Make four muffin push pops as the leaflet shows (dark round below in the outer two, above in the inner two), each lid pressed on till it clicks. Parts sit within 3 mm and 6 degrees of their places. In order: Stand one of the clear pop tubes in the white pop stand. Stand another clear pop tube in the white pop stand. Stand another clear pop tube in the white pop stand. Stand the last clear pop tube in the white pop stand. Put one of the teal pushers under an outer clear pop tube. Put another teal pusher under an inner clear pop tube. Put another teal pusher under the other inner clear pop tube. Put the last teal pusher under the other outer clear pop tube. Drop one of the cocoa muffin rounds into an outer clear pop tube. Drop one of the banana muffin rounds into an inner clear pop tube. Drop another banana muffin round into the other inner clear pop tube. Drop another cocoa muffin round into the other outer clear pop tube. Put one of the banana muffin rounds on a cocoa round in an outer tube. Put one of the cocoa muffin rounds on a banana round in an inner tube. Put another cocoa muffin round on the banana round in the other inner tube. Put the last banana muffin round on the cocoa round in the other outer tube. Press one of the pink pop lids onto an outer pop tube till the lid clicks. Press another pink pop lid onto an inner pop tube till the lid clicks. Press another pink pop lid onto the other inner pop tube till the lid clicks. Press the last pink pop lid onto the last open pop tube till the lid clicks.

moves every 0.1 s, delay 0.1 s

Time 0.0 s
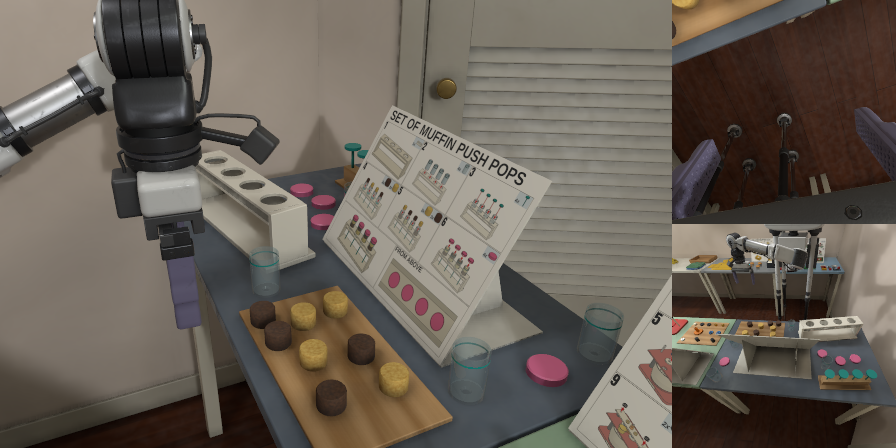C527 R466578366500600500533500406110e438538449

hold
R500497500
R500490500e500491500
R500482500e500482500
R500477500e500477500
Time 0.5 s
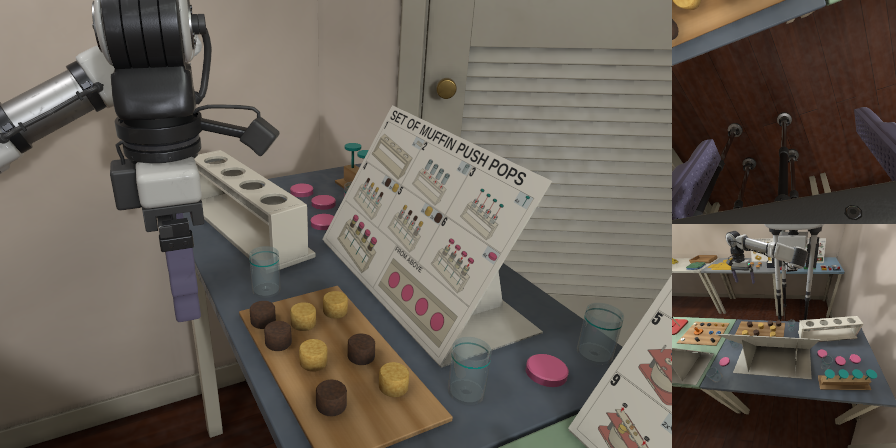C527 R466574366500600500533500406110e438537449

R500477500e500478500
R500480500e500479500
R500487500e500484501
hold
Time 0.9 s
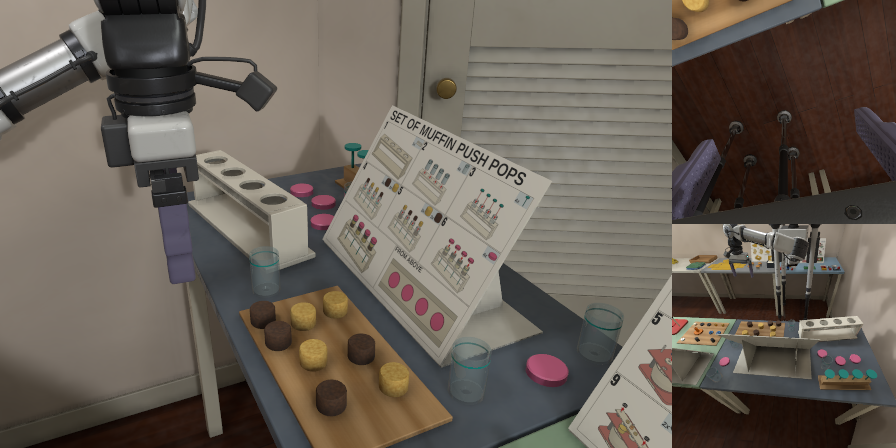C527 R466565366500600500533500406110e438527449

hold
hold
hold
hold
B501499501
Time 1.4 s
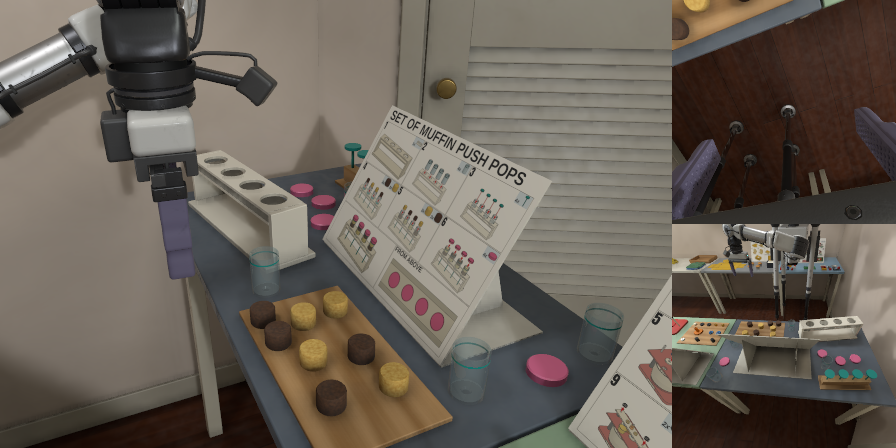C527 R466565366500600500533500406110e438525449

B505495503
B511488506
B518480510
B524474514
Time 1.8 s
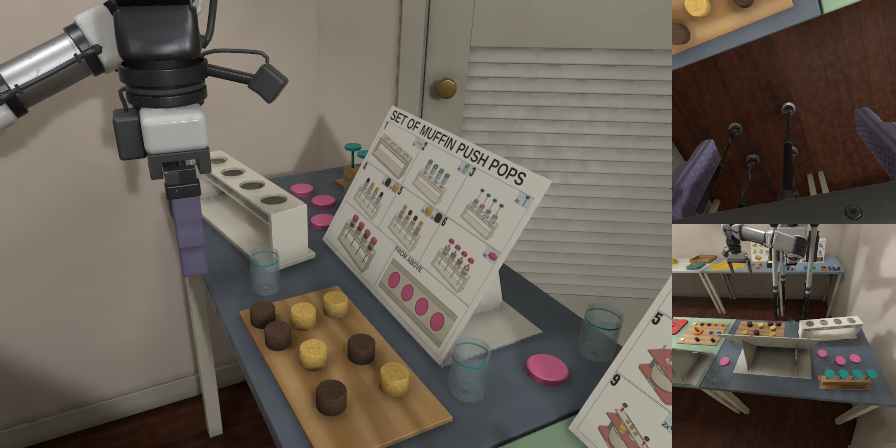C527 R470565366500600500534500406110e440525449

B529469517
B533465520
B535462521
B536461522
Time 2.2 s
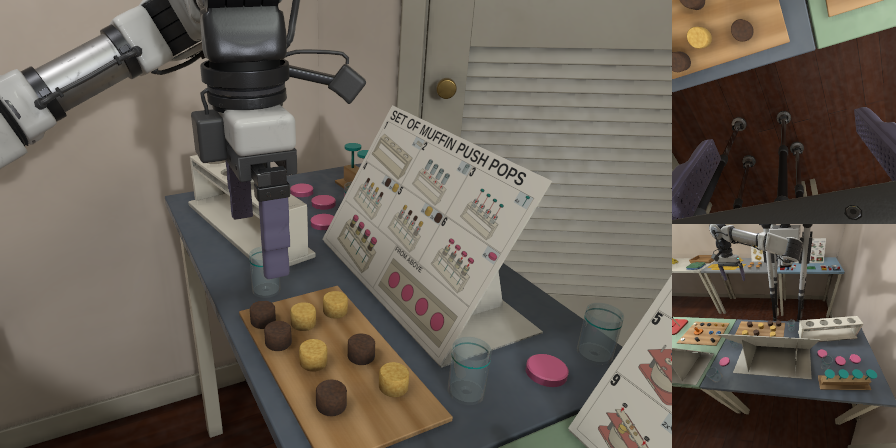C527 R487565366500600500539500408110e452525447

B536461521
B536462521
B533465519
B529469517
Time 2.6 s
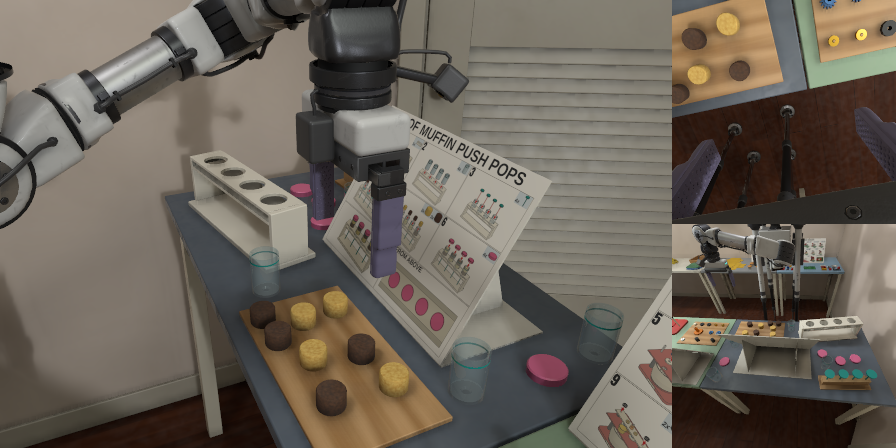C527 R509565366500600500545500411110e468525445

B524474515
B518480512
B512487507
B506494503
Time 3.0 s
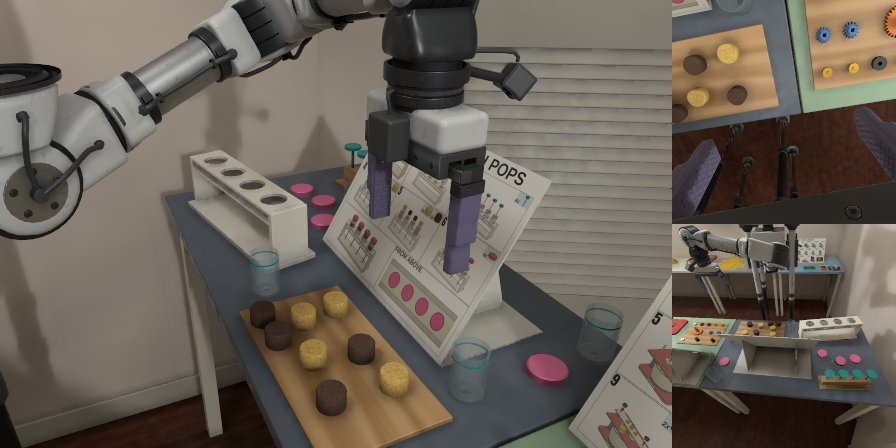C527 R522565368500600500548500412110e479525445

hold
hold
hold
hold
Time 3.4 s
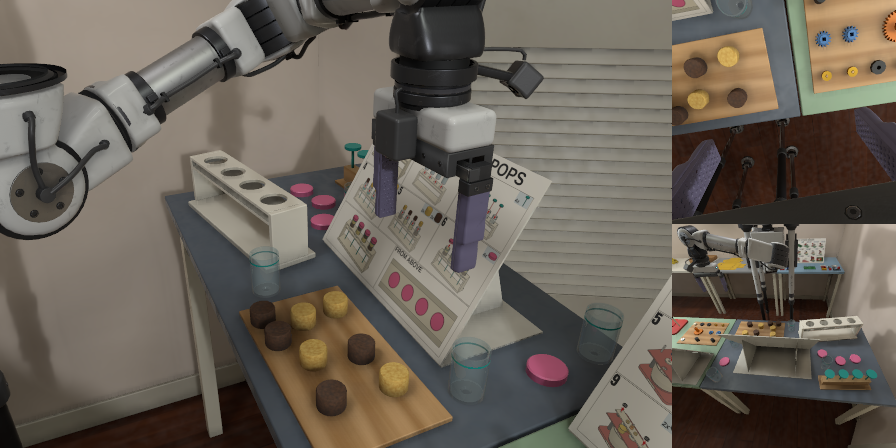C527 R523565368500600500549500413110e481525445

R494506512500494500465
R487511524500488500500
R482515533500484500500
R479517537500483500500
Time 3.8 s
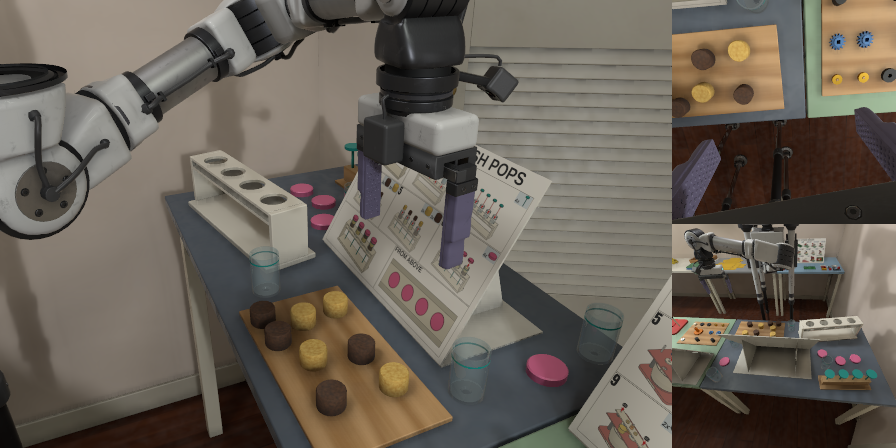C527 R519568374500600500558500419110e477526450

R478518538500482500500
R479517538500482500500
R479517539500481501500
R479518539500481501500
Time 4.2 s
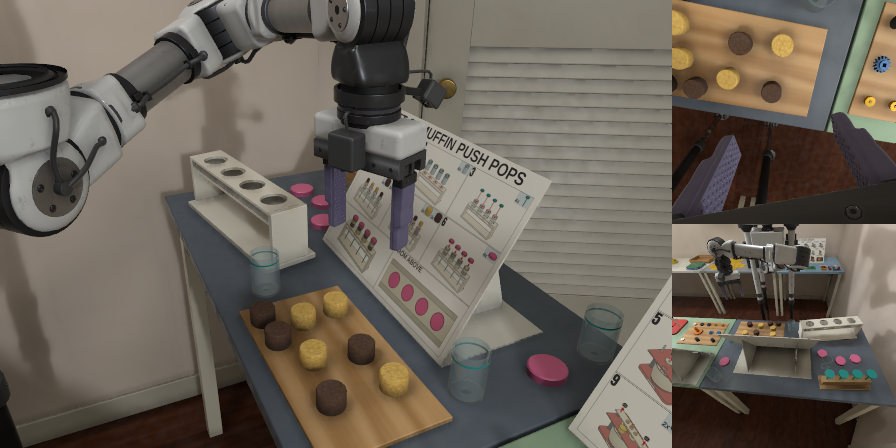C527 R510576391501600500578500437075e461530462

R479519538500482500500
R479519538500482500500
R479518538500481501500
R479518538500481501500
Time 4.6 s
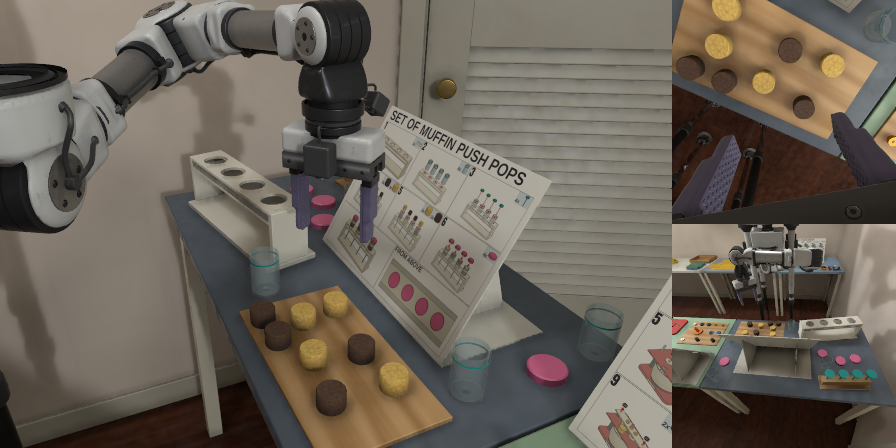C527 R501584407500600500592500462075e441535472

R479519538500482500500
R479519538500482500500
R480519538501481500500
R479519538501481500500
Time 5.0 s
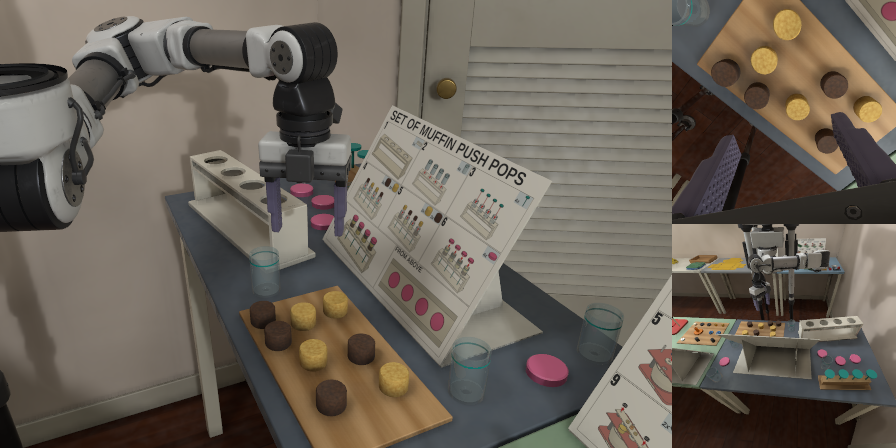C527 R491592424500600499599500489075e420541475

R479519538500482500500
R480520538500482500500
R480521537500481501500
R480521537500481501500
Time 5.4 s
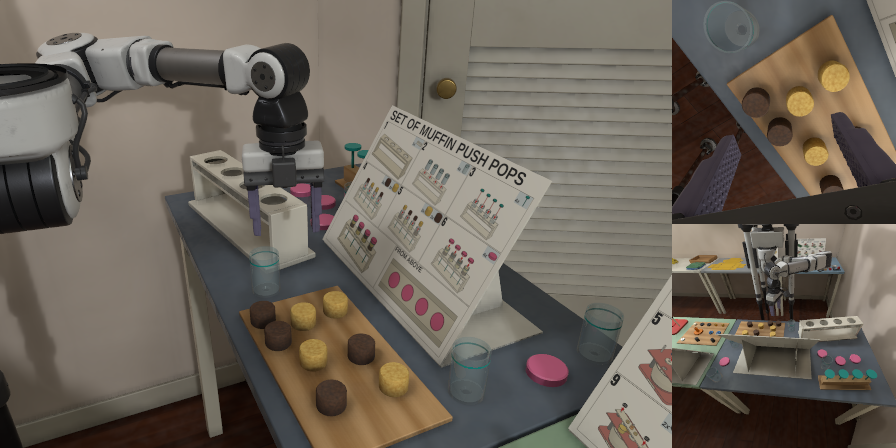C527 R482601440500600500599500517075e400546474

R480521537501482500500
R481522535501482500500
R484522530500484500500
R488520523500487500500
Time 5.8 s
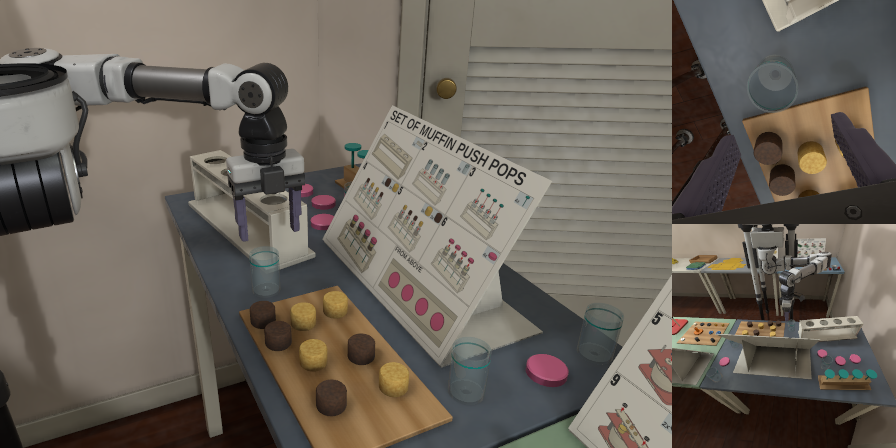C527 R474610456500600500590500543075e386551470

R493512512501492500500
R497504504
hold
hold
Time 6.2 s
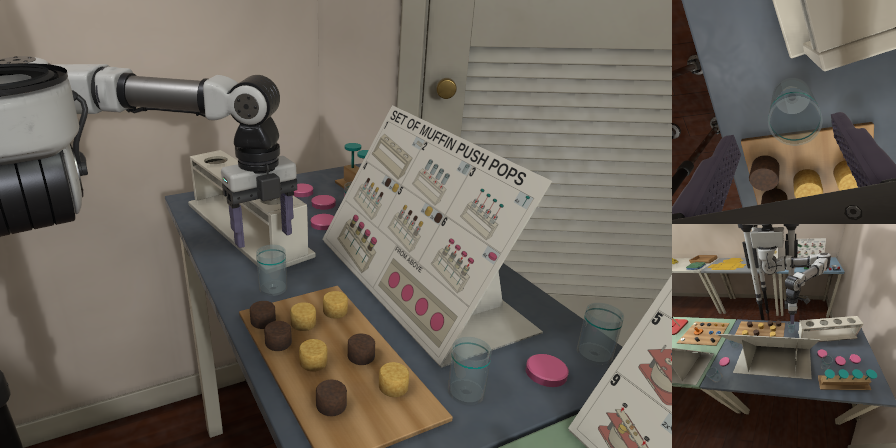C527 R471615460500600500586500551075e381554468

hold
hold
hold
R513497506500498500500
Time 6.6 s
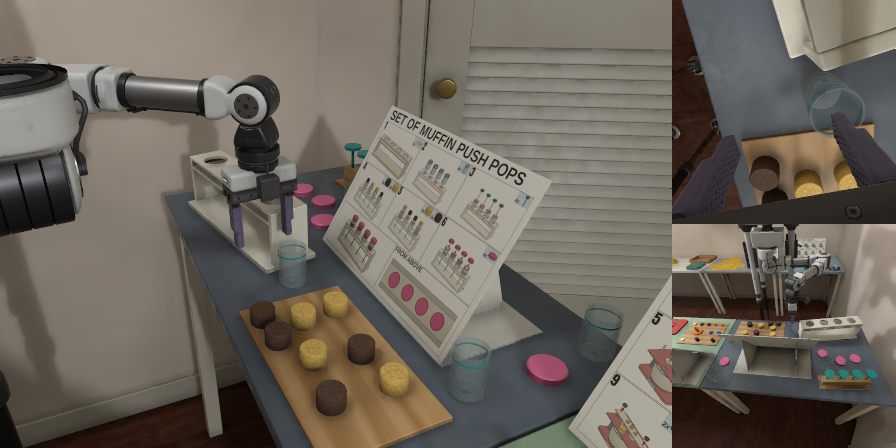C527 R471615460500600500586500551075e381554468

R525495511499495500500
R527499512499494500500
R522504510500495500500
R513504505501497500500
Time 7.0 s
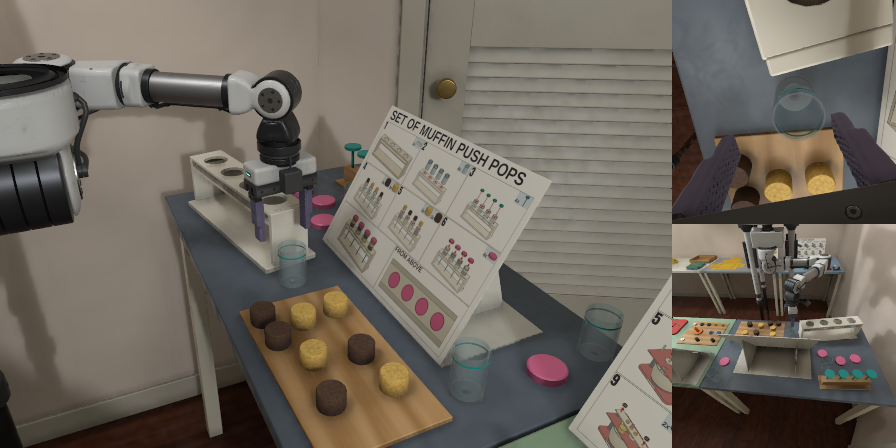C527 R480614464500600500582500557075e389553471

hold
hold
hold
hold
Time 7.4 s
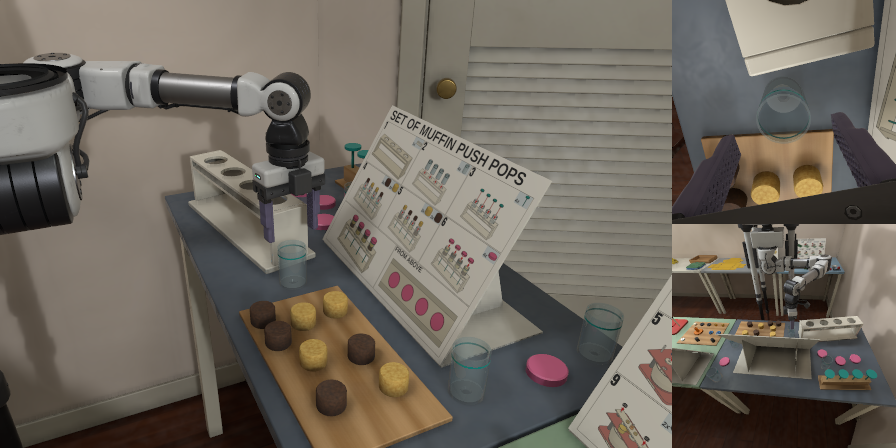C527 R482615465500600500581500558075e393553473

R500515501
R500529501
R500533500
R500529500
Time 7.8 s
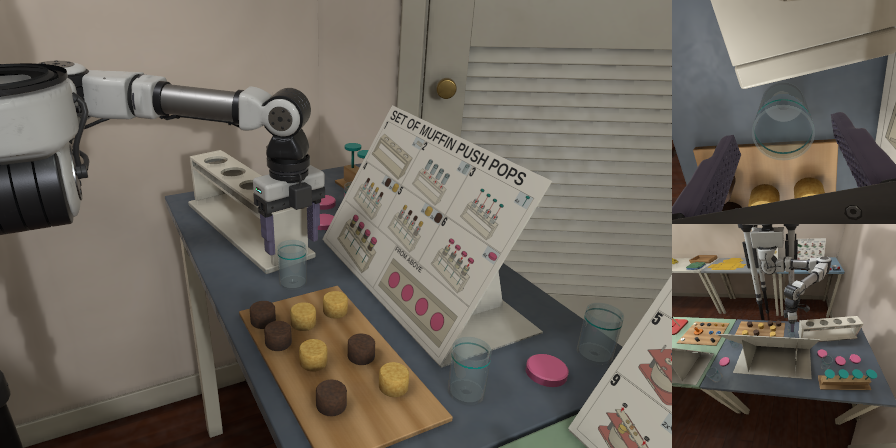C527 R482623465500600500581500558075e393556473

R500517500
R500506500
hold
R500500500500500500460
R500500500500500500460
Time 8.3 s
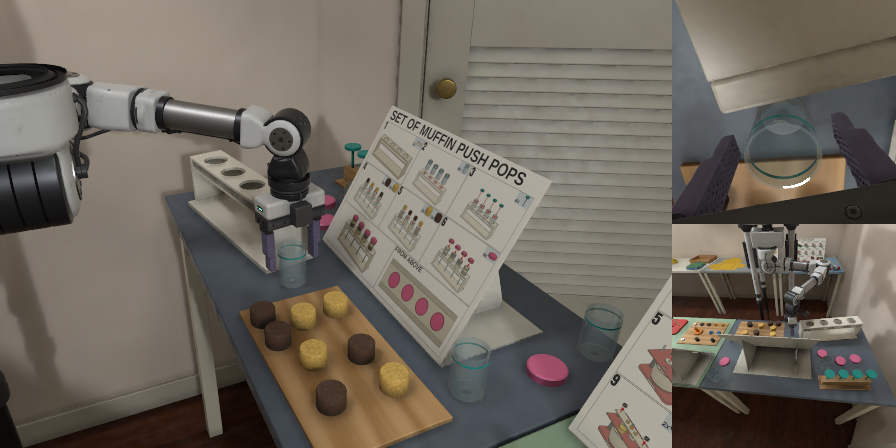C527 R482629465500600500581500558075e393560473

R500500500500500500460
hold
R500500500500500500460
R500500500500500500460
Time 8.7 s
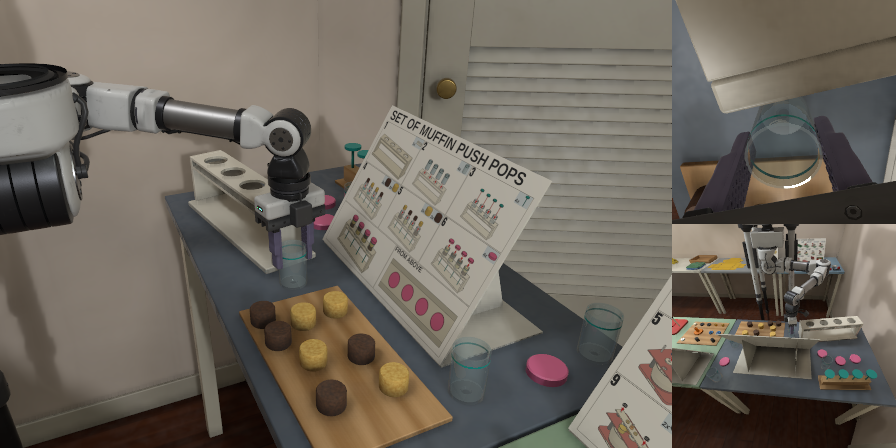C527 R482629465500600500581500558049e393560473

R500497500500500500490
R500486500500500500490
R500472500500500500490
R500458500
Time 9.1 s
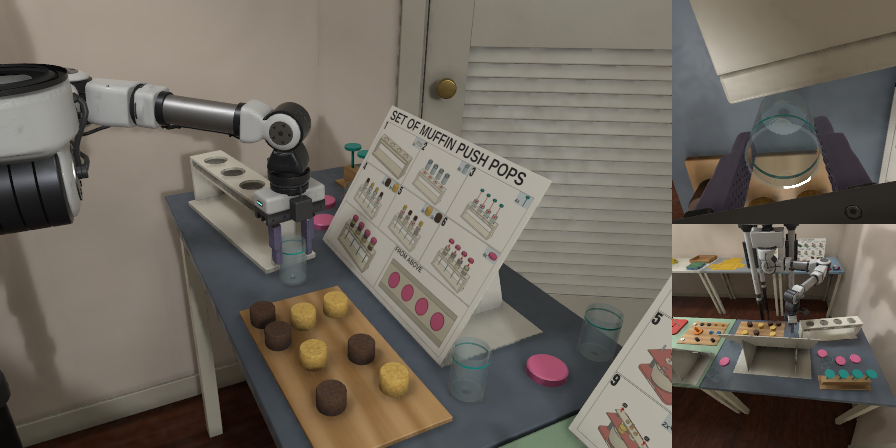C527 R482625465500600500581500558049e393559473

R500450500
R500448500e499477498
R499451502
R493459511
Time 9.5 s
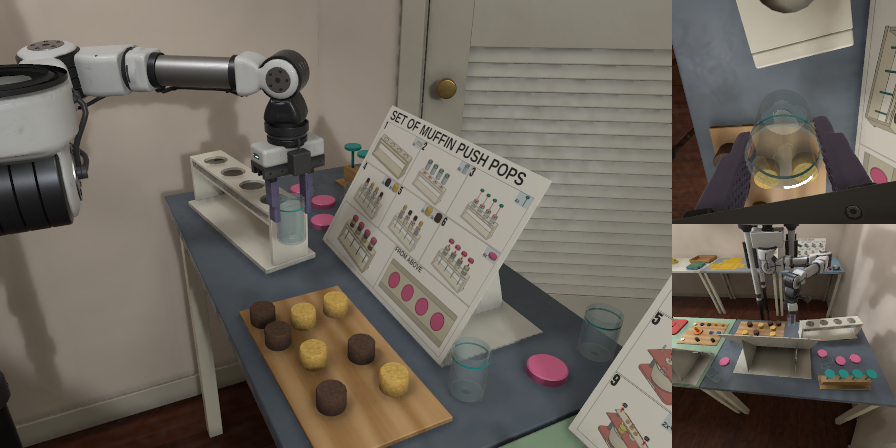C527 R482604465500600501581500558049e392549472

R487468522
R481479533
R476486541
R474490545
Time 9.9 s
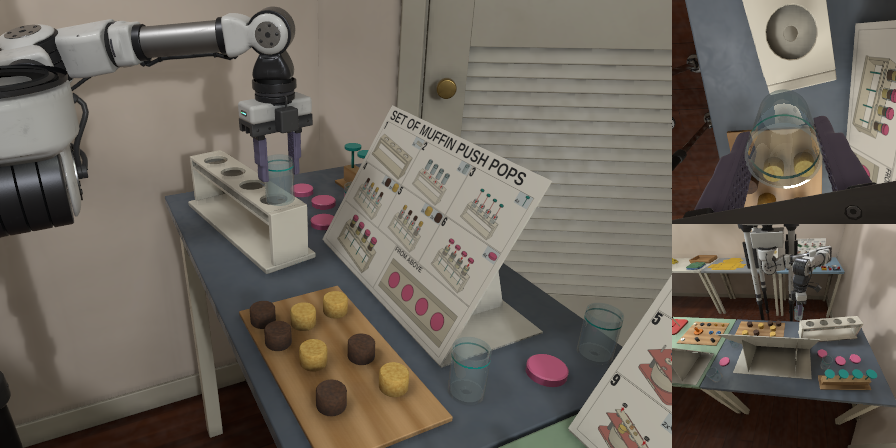C527 R476591476500600500581500558049e388543470

R474493546
R474495547
R473497547
R473498546
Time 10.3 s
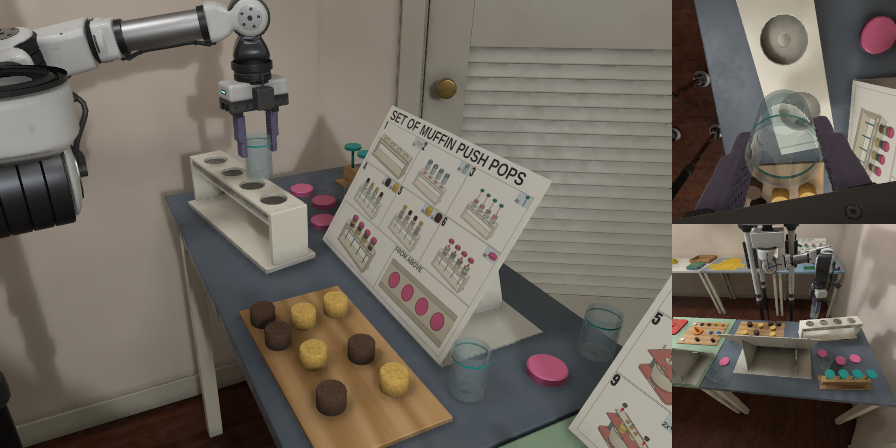C527 R464588496500600500581500558049e381544467

R473500546
R473501546
R474502546
R474503546
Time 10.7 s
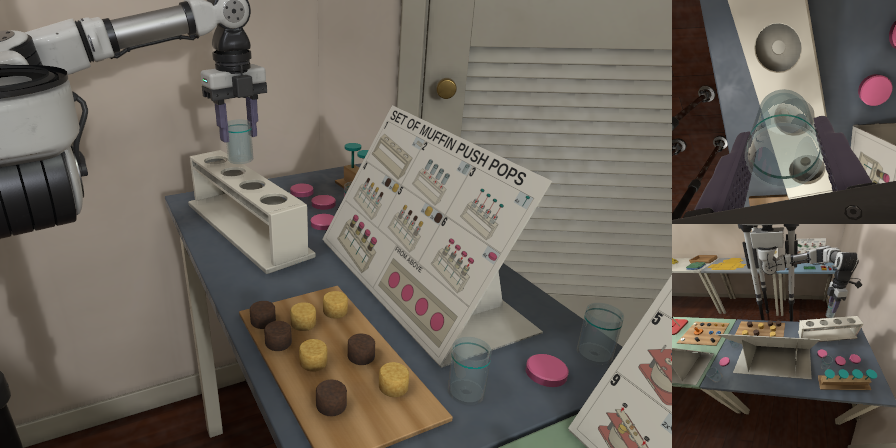C527 R452588516500600499581500558049e379545466

R474504546
R474506546
R475509544
R480512536
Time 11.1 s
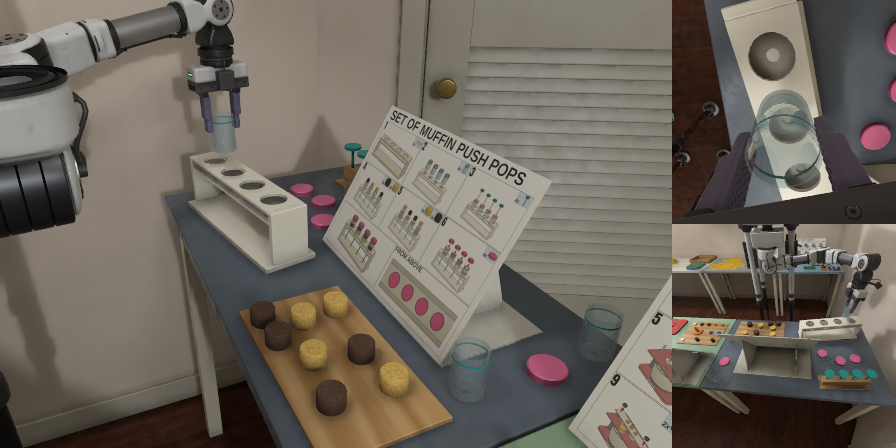C527 R442590533500600499581500558049e382546468

R485513526
R493509514
R499503505
hold
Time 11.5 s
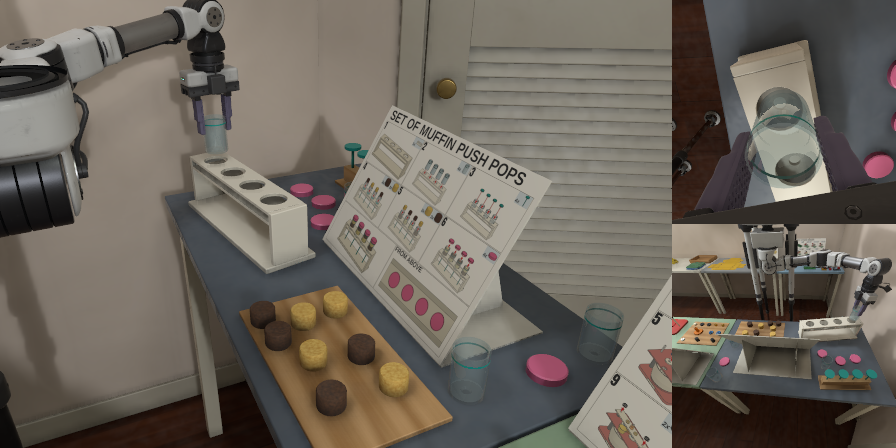C527 R435594545500600500581500558049e386548470

hold
R499503497
R498506494
R498510495
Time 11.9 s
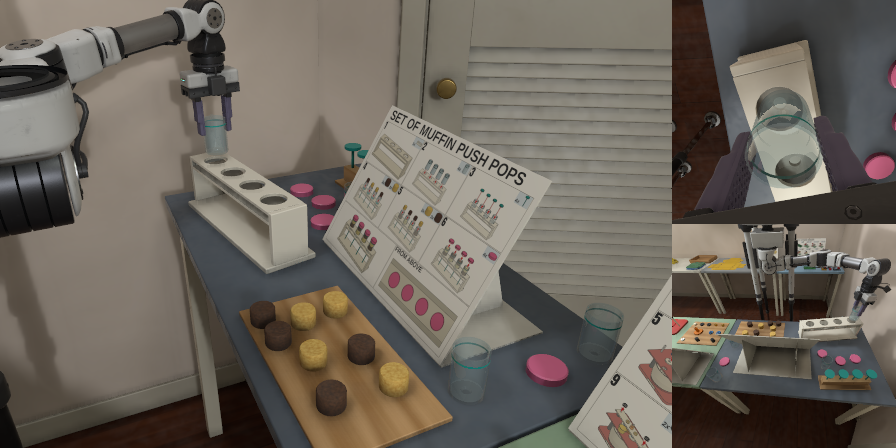C527 R435595544500600500581500558049e386548470

R499511498
R500511500
R500510500
R500510500
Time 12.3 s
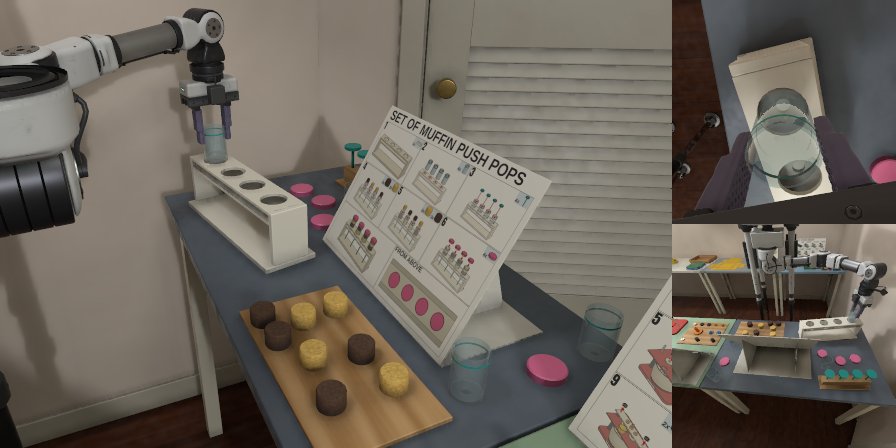C527 R435599543500600500581500558049e384550469

R500510500
R500509500
R500507500
hold
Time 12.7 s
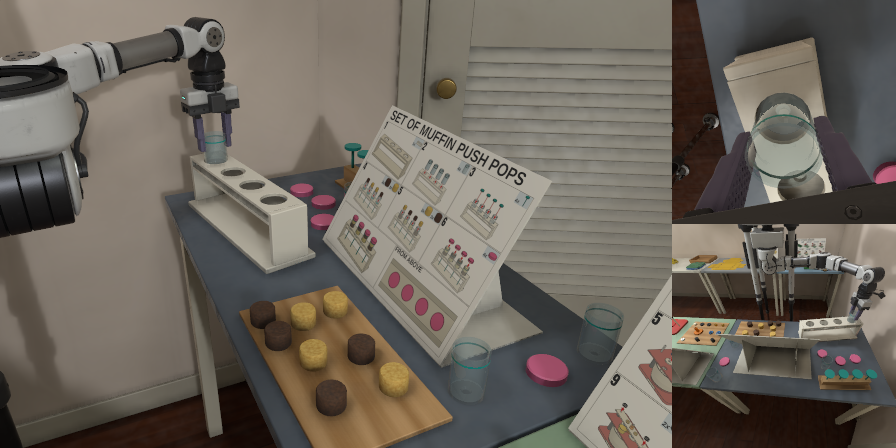C527 R435604543500600500581500558049e384552469

R500501500
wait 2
R500501500500500499526
hold
R500501500500500500500
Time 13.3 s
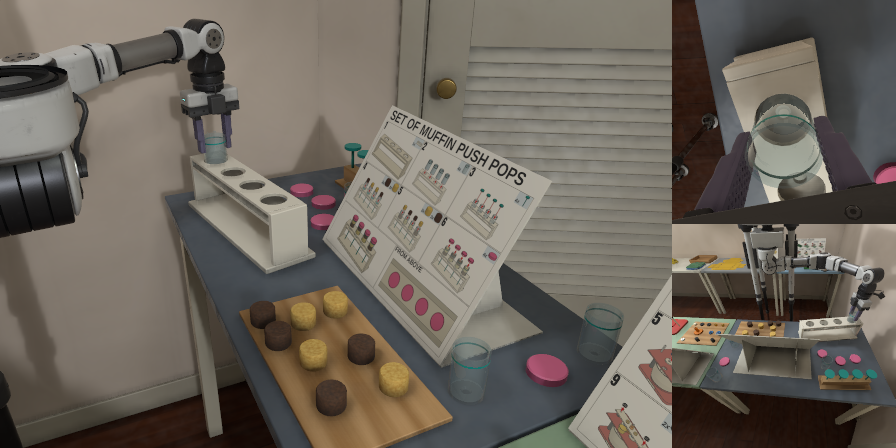C527 R435604543500600500581500558049e383553469

hold
hold
hold
R500492500
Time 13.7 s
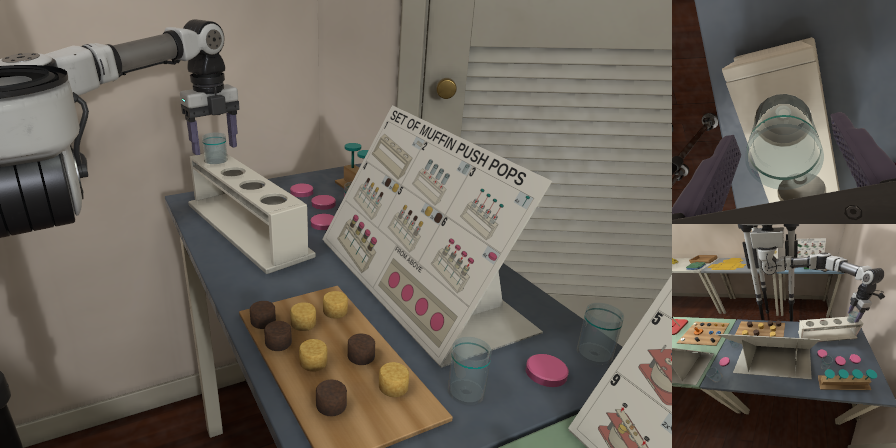C527 R435604543500600500581500558075e383553469

R500479500
R503472497
R507474491
R514482481500501500500
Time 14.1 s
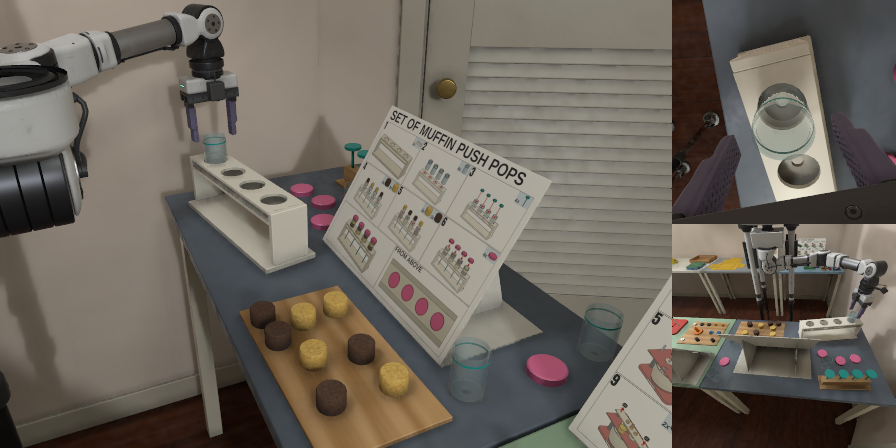C527 R435597542500600500581500558075e384549469

R524490468500502500500
R531495460500503500500
R532498457500503500500
R533499456499503500500e499501500
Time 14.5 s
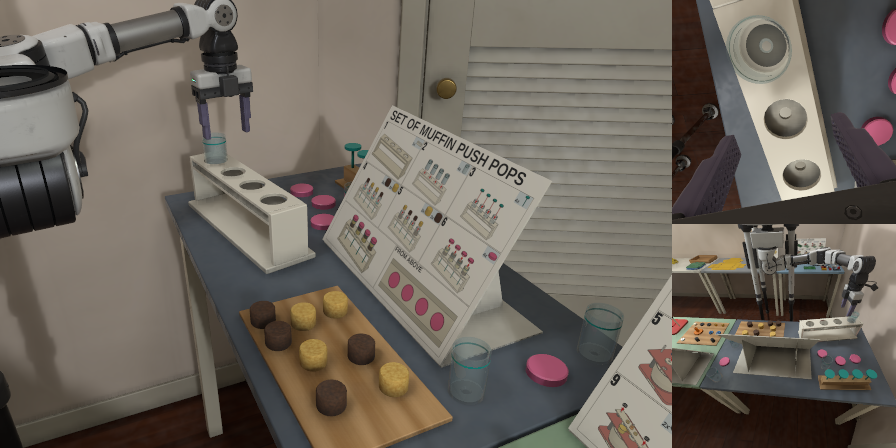C527 R446592528500600501583500555075e381546467

R533500456499503500500e501503501
R534501456499503500500
R534502456499503500500
R533501456499503500500
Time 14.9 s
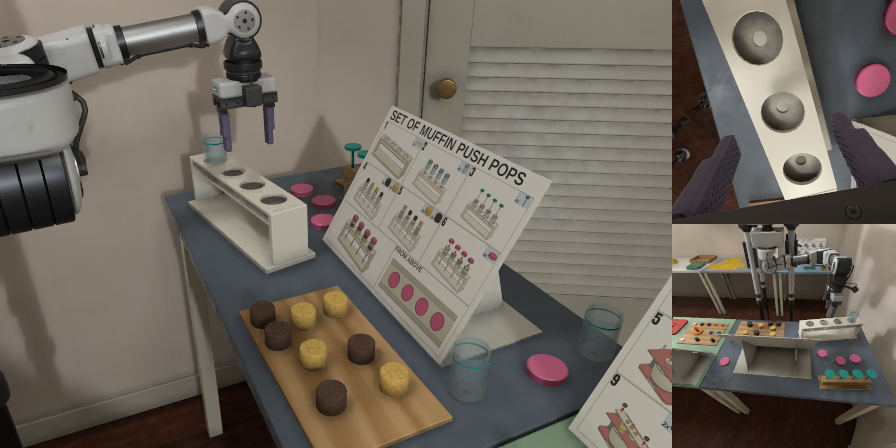C527 R459592512500600501585500552075e381546467

R533502456499503499500
R533502456500503499500
R533503456500503500500
R533503456499503500500
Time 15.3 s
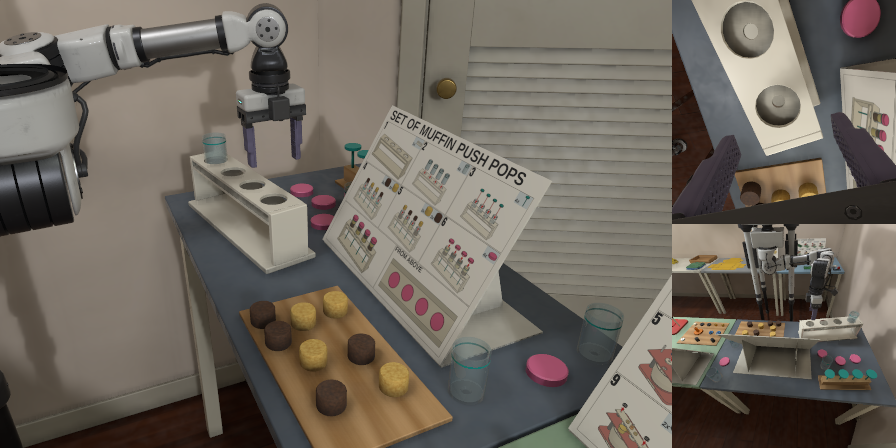C527 R473592493500600501588500548075e387546470

R533503457499503500500
R533503457500503500500
R533504456500503500500
R533505456499503500500
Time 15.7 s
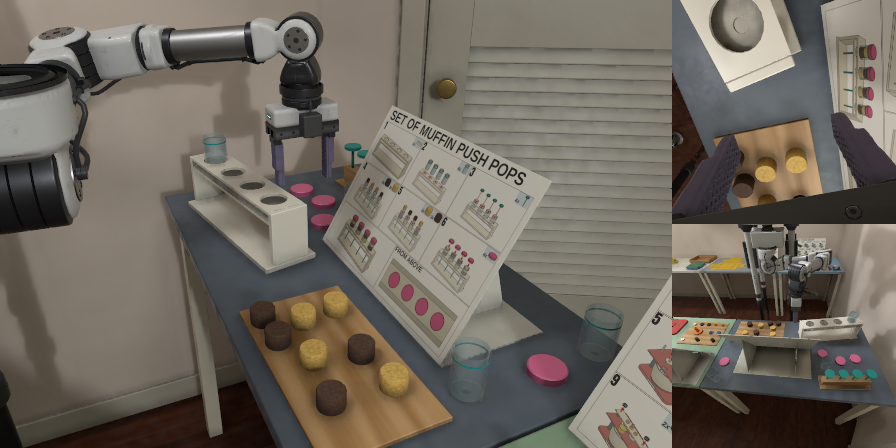C527 R490594472500600501590500544075e398544473

R533505457499503500500
R533505457500503499500
R532505457500503499500
R532506457499503500500e546503500
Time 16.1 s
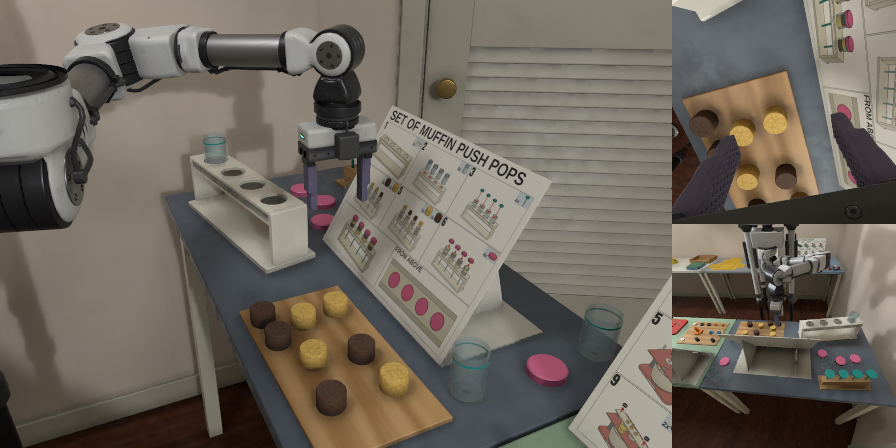C527 R502596455500600501591500540075e415543476

R533506457499503500500
R533507457500503500500
R532508457500503499500
R532508457500503499500
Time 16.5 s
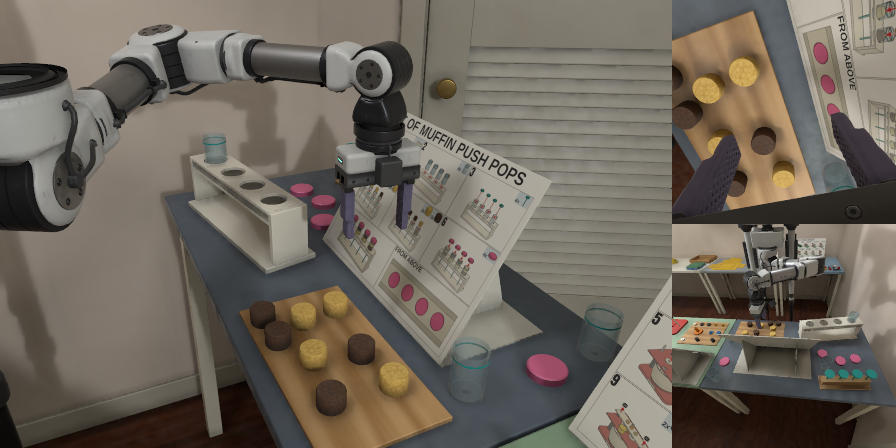C527 R518599434499600500593500536075e435543475

R533509457500503500500
R533510457500503500500
R532512457500503500500
R531514458499503499500
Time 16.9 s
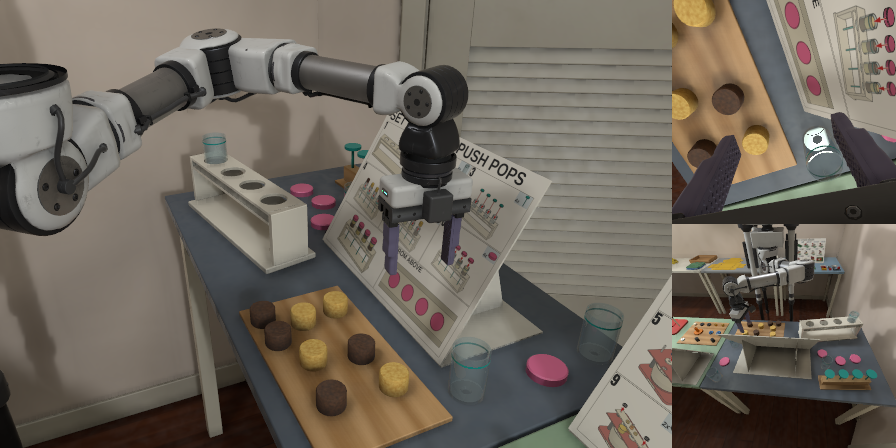C527 R532603416499600501595500532075e456544468

R531517459499503499500
R527520465500503500500
R520523475
R511519486500501499500
